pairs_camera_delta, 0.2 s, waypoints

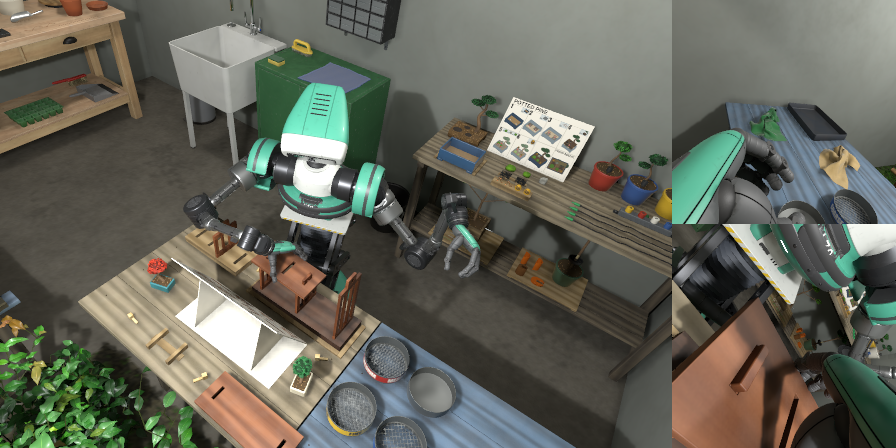R -164 149 1464, 25 84 49, 57 -54 63, 96, tips 14 -19 120, 20 114 119, 4 112 122, -13 109 120, -28 102 104. L 349 133 1264, -50 86 -11, -79 -39 47, 29, tips 15 -24 124, 21 -69 125, 4 -69 125, -12 -69 122, -28 -72 109. Base. Camera 2112, 9 -72 -69

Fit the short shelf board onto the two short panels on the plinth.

R: position x=-2 y=+7 z=+8 rotation rx=+0.1 ry=-0.1 rz=+0.1 thumb thumb_x=+0 thumb_y=+13 thumb_z=+4 index index_x=+1 index_y=-8 index_z=+3 middle middle_x=+0 middle_y=-9 middle_z=+1 ring ring_x=+1 ring_y=-4 ring_z=+0 little little_x=+0 little_y=+0 little_z=+0 | L: position x=+0 y=+1 z=+0 rotation rx=+0.2 ry=+0.2 rz=+0.0 grip=+1 thumb thumb_x=+1 thumb_y=+0 thumb_z=+0 ring ring_x=+0 ring_y=+0 ring_z=+0 little little_x=+0 little_y=+0 little_z=+0 | base forward=+0 left=+0 turn_left=+0.0
